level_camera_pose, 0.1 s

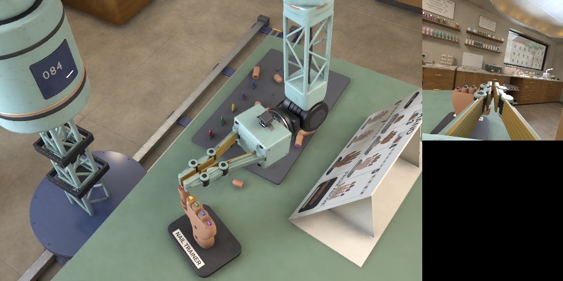R -83 809 547, -81 0 -58, -58 -2 81, 7. Base. Camera 968, -4 78 63, 100 5 0
R479702387419500442442498581007 B500500500

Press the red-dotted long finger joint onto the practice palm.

R479702387419500442442498581000
